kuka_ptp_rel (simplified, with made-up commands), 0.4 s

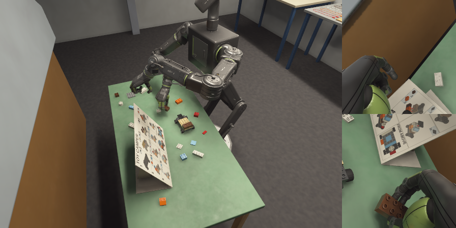R joints 40 35 -81 124 14 -71 55, 348 -30 819, 2 -1 -100, 85 53 1, 25, tips 15 24 124, 24 65 125, 6 65 125, -10 42 56, -22 42 51. L joints 96 38 -86 105 73 -67 41, 517 72 1080, 0 0 -100, -86 50 0, 40, tips 15 -9 115, 15 -85 117, 7 -44 74, -10 -40 66, -21 -39 60. Torso joints 457. Base. Camera 749 958 1773, -30 -66 -69, -89 45 -5

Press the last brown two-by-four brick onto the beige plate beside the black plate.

R: PTP_REL {A1 10.23, A2 -10.51, A3 -8.38, A4 -4.51, A5 18.04, A6 10.11, A7 -24.68}
R: GRIP(10.8)
L: PTP_REL {A1 -0.21, A2 0.03, A3 -0.12, A4 0.07, A5 -0.25, A6 0.18, A7 0.09}
L: GRIP(40.1)
SET_torso({t1 2.1})
